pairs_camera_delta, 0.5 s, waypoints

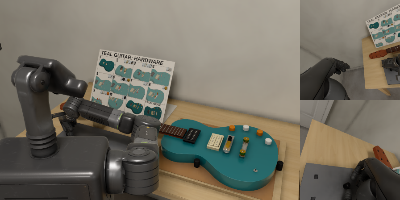R -362 152 1338, 2 86 51, -58 -40 71, 12, tips 17 28 106, 17 66 107, 6 43 74, -10 40 66, -21 39 60. L -521 -151 981, 3 86 51, -1 51 -86, 96, tips 15 12 123, 21 -106 124, 4 -106 125, -13 -107 122, -28 -104 102. Base. Camera 817, -2 -86 -51

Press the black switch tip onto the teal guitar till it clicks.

R: position x=+0 y=+11 z=+7 grip=+1 thumb thumb_x=+0 thumb_y=+0 thumb_z=+0 index index_x=+0 index_y=+0 index_z=+0 middle middle_x=+0 middle_y=+0 middle_z=+0 little little_x=+1 little_y=+0 little_z=-1 | L: position x=+0 y=+0 z=+0 rotation rx=+0.0 ry=+0.0 rz=+0.1 | base forward=+0 left=+0 turn_left=+0.0
